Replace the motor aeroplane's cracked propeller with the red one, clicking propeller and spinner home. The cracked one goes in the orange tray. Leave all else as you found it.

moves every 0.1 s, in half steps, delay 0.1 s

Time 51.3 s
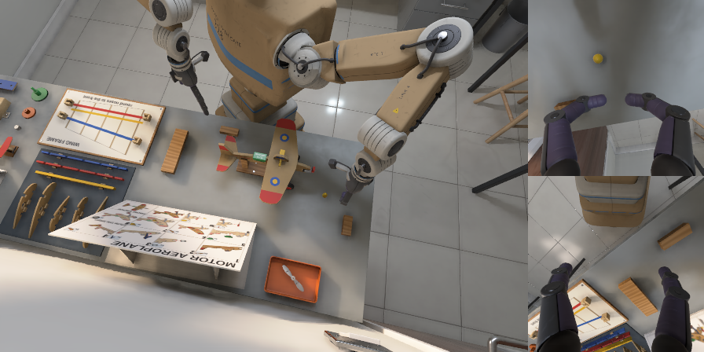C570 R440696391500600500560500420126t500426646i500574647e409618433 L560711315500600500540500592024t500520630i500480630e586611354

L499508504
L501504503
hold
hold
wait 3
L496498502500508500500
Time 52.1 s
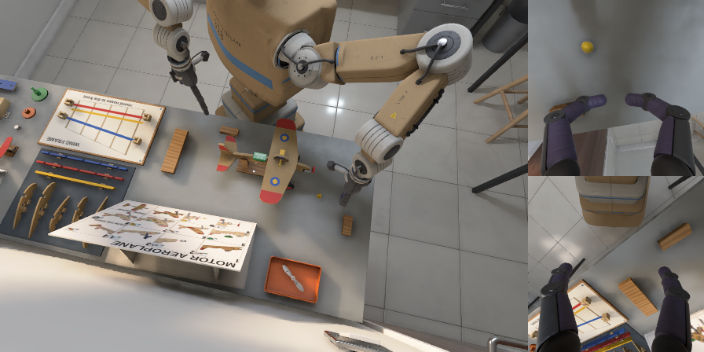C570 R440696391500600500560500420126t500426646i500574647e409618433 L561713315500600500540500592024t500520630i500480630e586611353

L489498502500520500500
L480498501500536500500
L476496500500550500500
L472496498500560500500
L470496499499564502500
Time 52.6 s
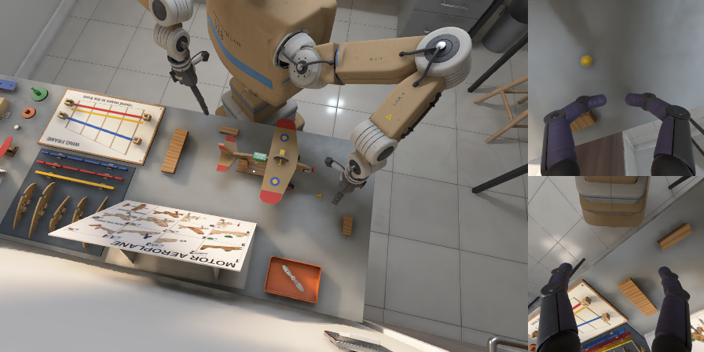C570 R440696391500600500560500420126t500426646i500574647e409618433 L556713315500600500566500575024t500520630i500480630e584611350

L470498499499564502500
L470498499500564500500
L468498500500564500500
L471496500500560500500
L471496500500558500500
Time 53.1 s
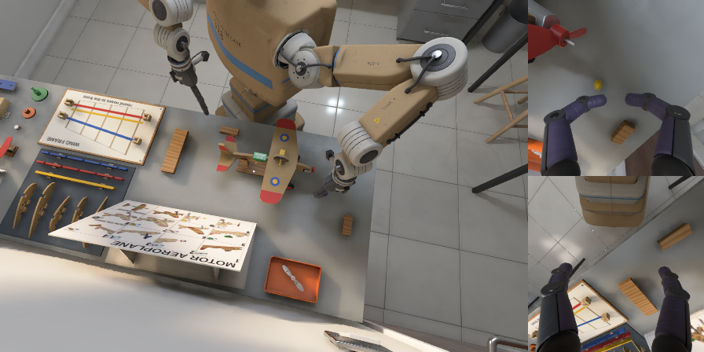C570 R440696391500600500560500420126t500426646i500574647e409618433 L548713314500600500597500524024t500520630i500480630e581612344

L473498501499554502500
L480498501499542502500
L487496501500528500500
L492496502500518500500
L494498501500512500500
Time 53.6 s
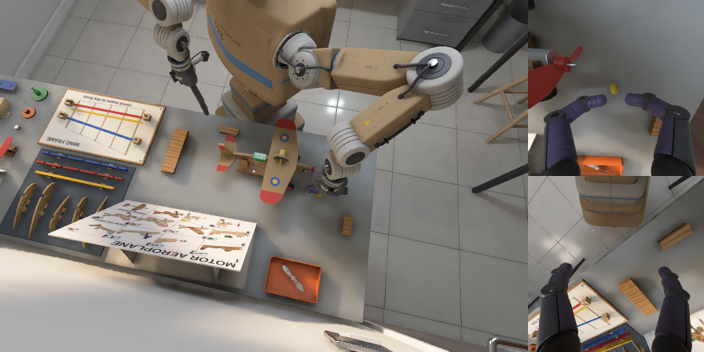C570 R440696391500600500560500420126t500426646i500574647e409618433 L542713313500600500599500484024t500520630i500480630e579613340

hold
L499496502498502499500
L498496503497502501500
hold
L501496503500500500500
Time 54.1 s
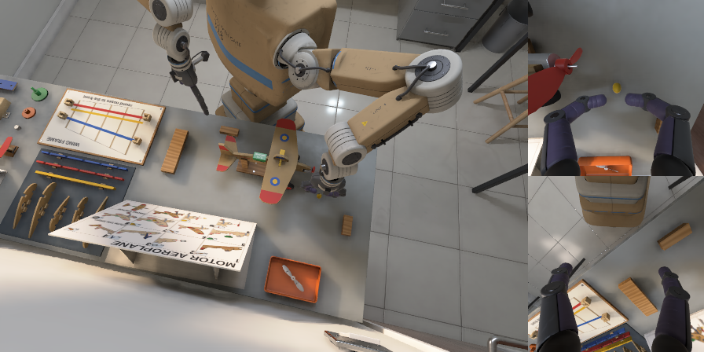C570 R440696391500600500560500420126t500426646i500574647e409618433 L541713313500600499598500480024t500520630i500480630e579613340

hold
hold
L502514501
L503532502
L503536502
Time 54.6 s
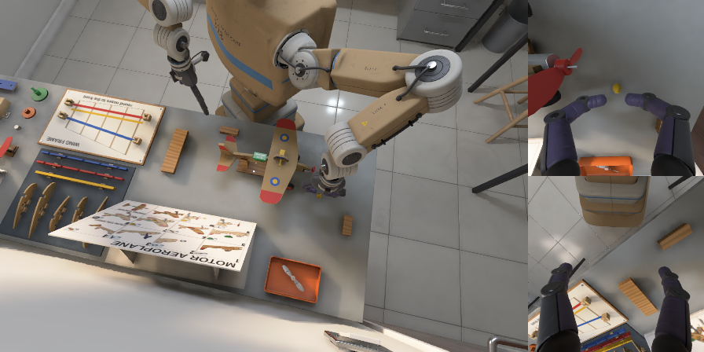C570 R440696391500600500560500420126t500426646i500574647e409618433 L541716313500600500598500480024t500520630i500480630e579615338

L502528504
L499518504
L501508503
hold
hold
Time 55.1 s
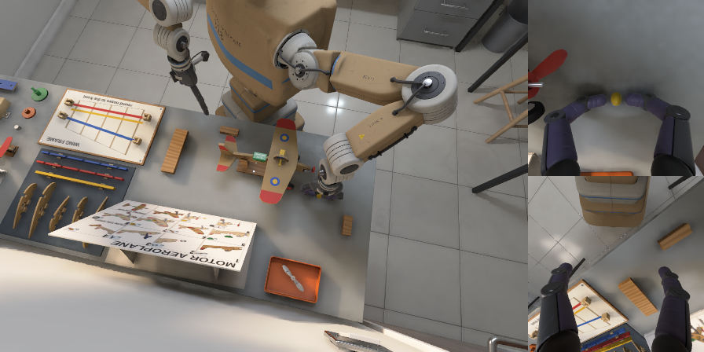C570 R440696391500600500560500420126t500426646i500574647e409618433 L542722313500600500598500480024t500520630i500480630e579618335

hold
Lt500495500i500505500
hold
hold
Lt500497500i500505500
hold
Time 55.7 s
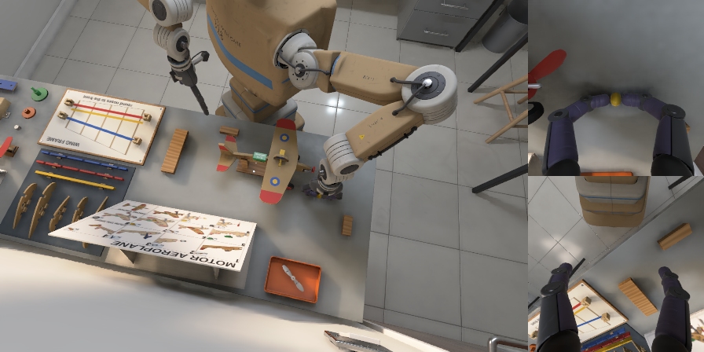C570 R440696391500600500560500420126t500426646i500574647e409618433 L542722313500600500598500480014t500515630i500485630e579618335

Lt500497500
Lt500497498i500507496
Lt500492494i500515490
Lt500491493i500517489
Lt500492495i500514492
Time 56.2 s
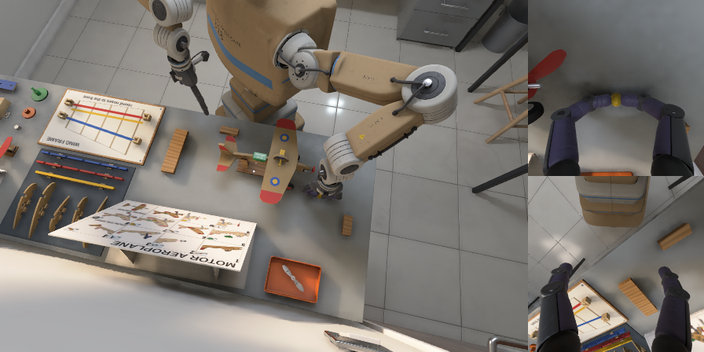C570 R440696391500600500560500420126t500426646i500574647e409618433 L542722313500600500598500480010t500514629i500487629e579618335

Lt500492496
Li500514493
Lt500493497i500513494
L501494503t500494497i500512494
L501486503i500511494
L501472503t500495497i500509495
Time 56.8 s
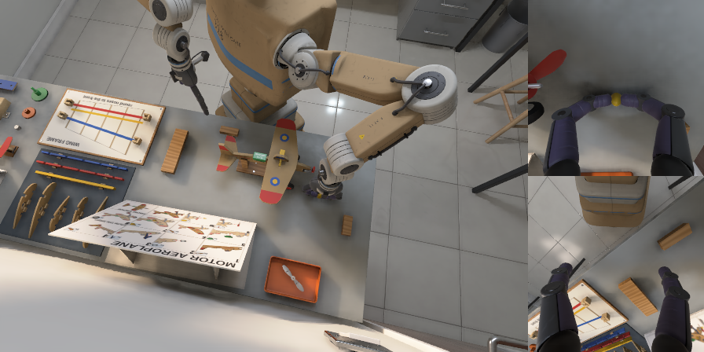C570 R440696391500600500560500420126t500426646i500574647e409618433 L542721313500600500598500480010t500514629i500488630e579617336

L501456503t500496498i500508496
L502446504503494507500
L508442506505482518500i500507496
L515446506510470528500t500496498
L519458508516462537500e542510570
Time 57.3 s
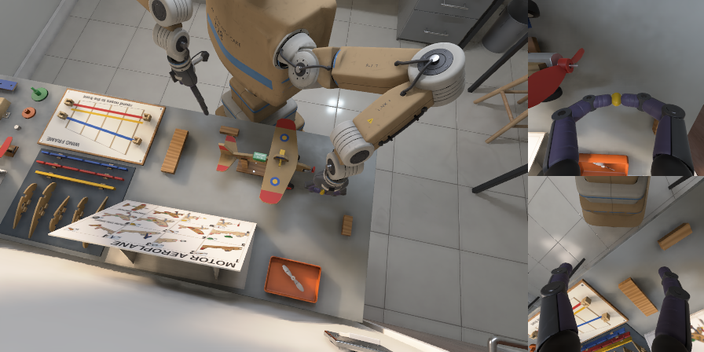C570 R440696391500600500560500420126t500426646i500574647e409618433 L543709314492600502599509489010t500514629i500488630e584611349

L520470509521456543500i500507497
L522480510525454546500
L522484510528456544500
L519488511534458542500
L517490511538462540500
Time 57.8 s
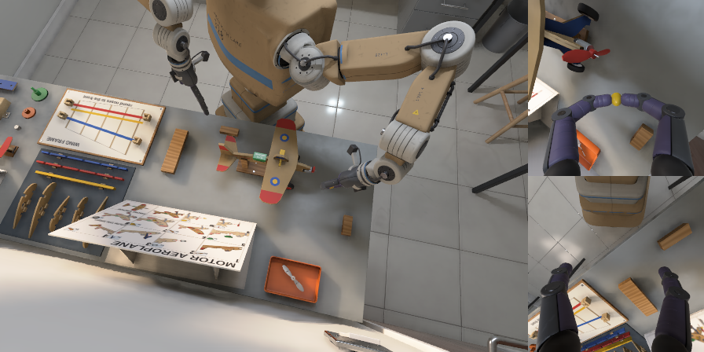C570 R440696391500600500560500420126t500426646i500574647e409618433 L547702316450586511583544534010t500514629i500488630e593619362

L514492512539464539500
L512496515542466538500
L509498516545470538500
L506500516549472538500
L503504517551476539500
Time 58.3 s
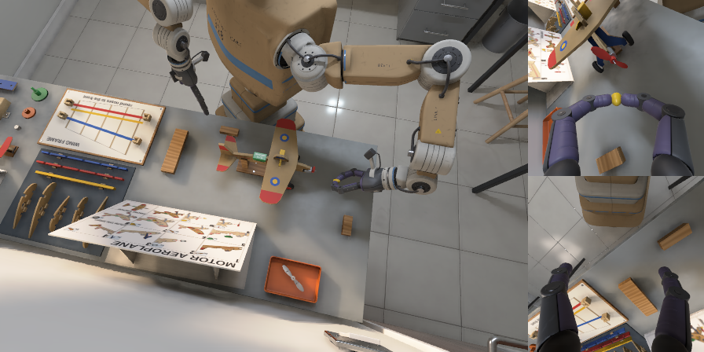C570 R440696391500600500560500420126t500426646i500574647e409618433 L550701319419555518547546575010t500514629i500488630e597632359

L500506517552480538500
L496506519553484536500
L489506519551490535500
L484508520550494534500
L476506518540496527500
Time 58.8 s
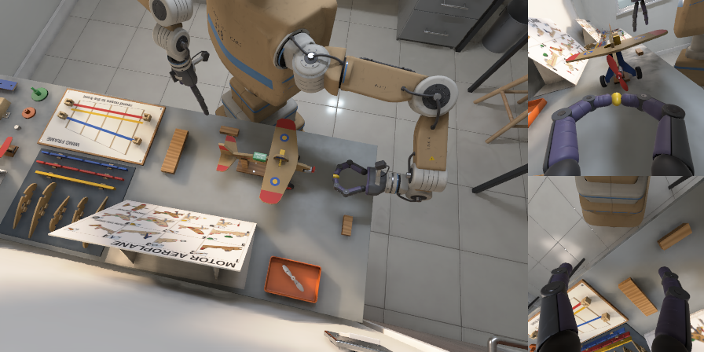C570 R440696391500600500560500420126t500426646i500574647e409618433 L548702324403513521523514596010t500514629i500488630e595647349

L467502516524498514500
L468498515511500505500
L475496512
L484496506
L491498503
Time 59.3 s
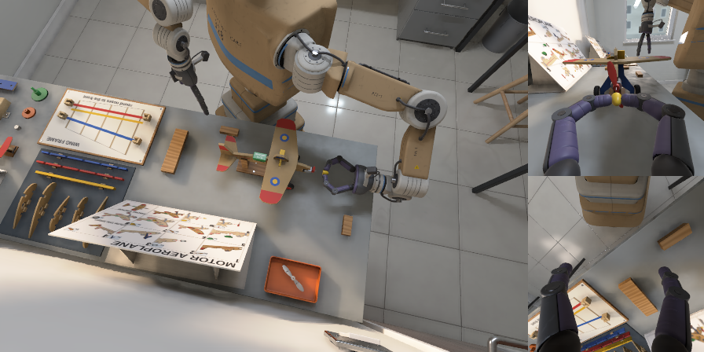C570 R440696391500600500560500420126t500426646i500574647e409618433 L541703327402500520520500598010t500514629i500488630e596654352

L495498504
hold
hold
hold
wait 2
L493494503
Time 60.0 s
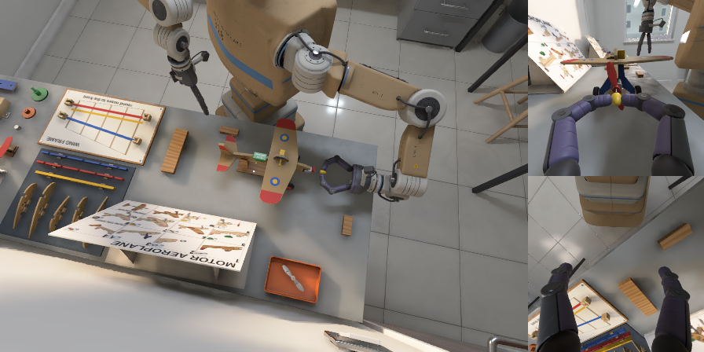C570 R440696391500600500560500420126t500426646i500574647e409618433 L540703327402500521521500598010t500514629i500488630e596655353

L487492505498502499500
L487494505
L489496505500502500500
L489496505
L491496506
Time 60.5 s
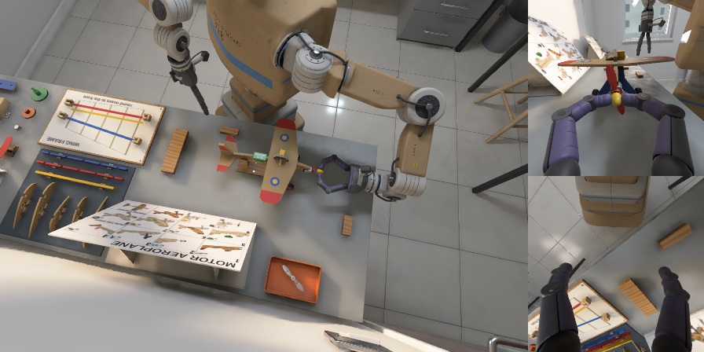C570 R440696391500600500560500420126t500426646i500574647e409618433 L537702327402500522522500598010t500514629i500488630e597657355

L495496504
hold
hold
L495496504t500495498i500509495
L492496504t500490495i500516490
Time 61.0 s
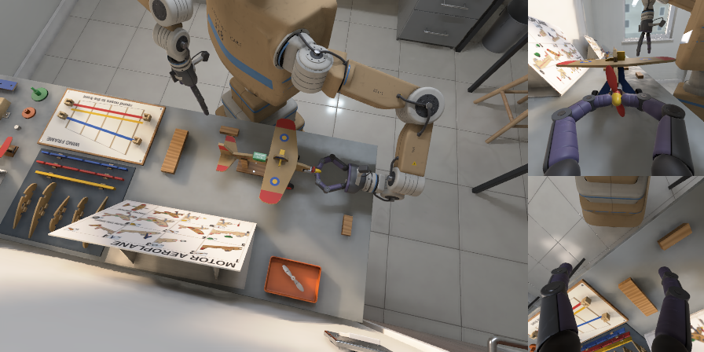C570 R440696391500600500560500420126t500426646i500574647e409618433 L536702328402500522522500598010t500514629i500488630e597658356

L492496504t500486491i500522484
L492498504
L489498505t500485491i500523484
L487496505
Lt500486492
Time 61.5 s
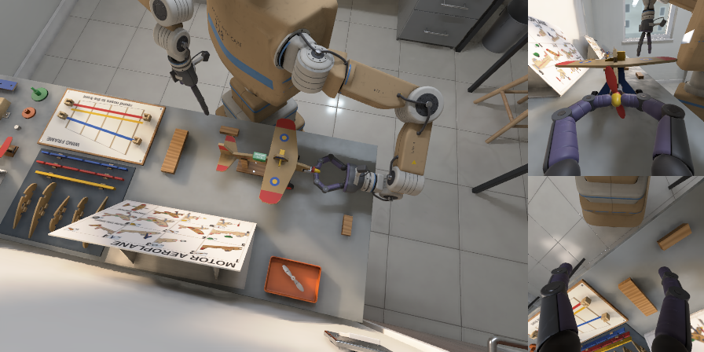C570 R441696391500600500560500420126t500426646i500574647e409618433 L535702328402500522522500598009t500513629i500487630e598659358

hold
hold
L498496503t500488494i500520488
L503496502t500490496i500517491
L503496502t500492496i500515492
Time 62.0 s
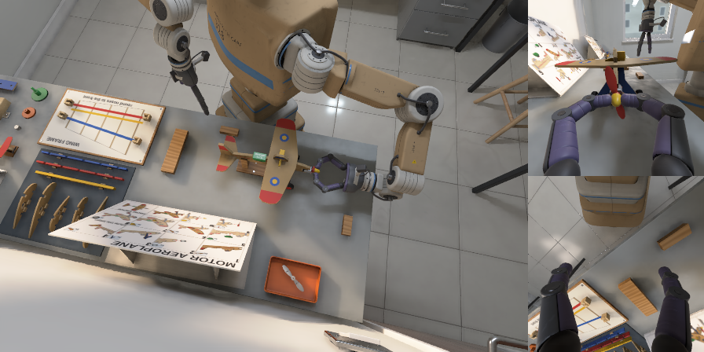C570 R440696391500600500560500420126t500426646i500574647e408618433 L535702328402501522522500598009t500513629i500488630e597658357

Lt500493497i500513493
Lt500495497i500511494
Lt500496498i500509495
Li500508495
Lt500498499i500505497
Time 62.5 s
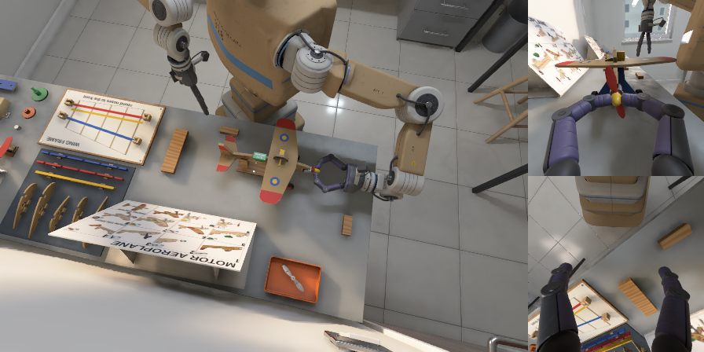C570 R440696391500600500560500420126t500426646i500574647e409618433 L535702328402500522522500598010t500514630i500487630e597658356

Lt500499500i500503499
Lt500499500i500501500
Lt500501500i500499500
Lt500503499i500497499
Lt500505500i500495499
Lt500506500i500494500
Lt500503500
Lt500501500
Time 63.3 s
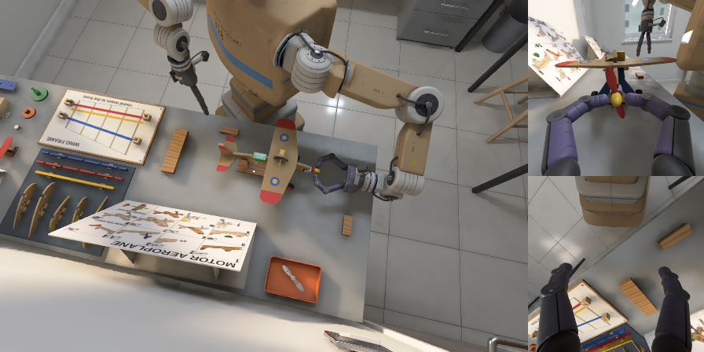C570 R440696391500600500560500420126t500426646i500574647e409618433 L535702328402500522522500598023t500521630i500481630e597658356

hold
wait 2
L510498500t500510500i500489500
L524498497
L538496494t500508500
L550494490499498497500
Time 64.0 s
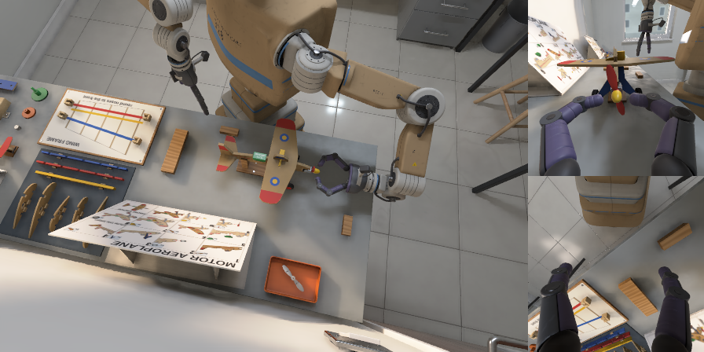C570 R440696391500600500560500420126t500426646i500574647e409618433 L539702327402501522522500598041t500529630i500471631e596653352

L557482491496498485500i500499500
L558470493493498471500
L547458495491498460500
L534452496490500457500
L523460499492500466500
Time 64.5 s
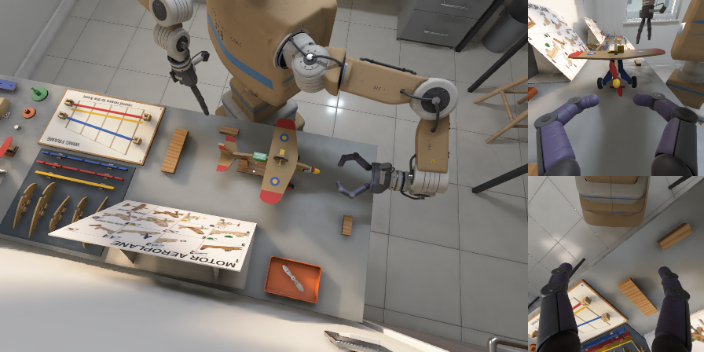C570 R440696391500600500560500420126t500426646i500574647e409618433 L553696324405526519520500598045t500531630i500469631e595634354

L514474500496500478500
L507486500498500489500
hold
hold
hold
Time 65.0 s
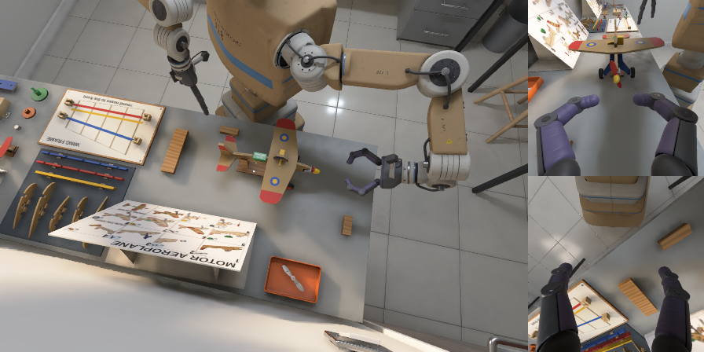C570 R440696391500600500560500420126t500426646i500574647e409618433 L556692323410541518520500598045t500531630i500469631e595629357

hold
hold
hold
hold
hold
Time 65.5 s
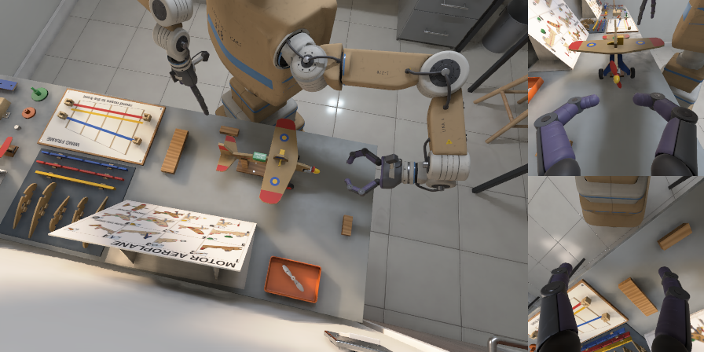C570 R440696391500600500560500420126t500426646i500574647e409618433 L556692324410540518520500598045t500531630i500469631e595629356

hold
hold
hold
hold
hold
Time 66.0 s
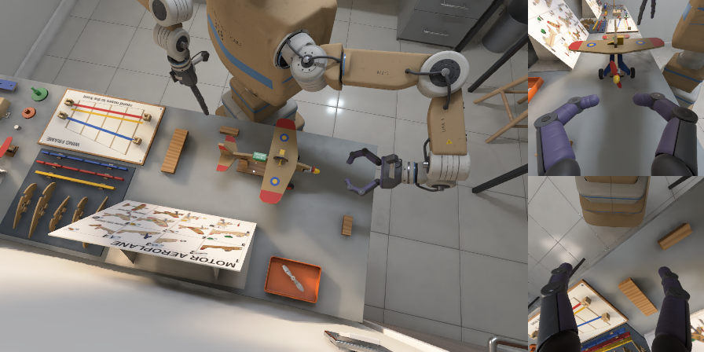C570 R440696391500600500560500420126t500426646i500574647e409618433 L556692324410540518520500598045t500531630i500469631e595629356

done
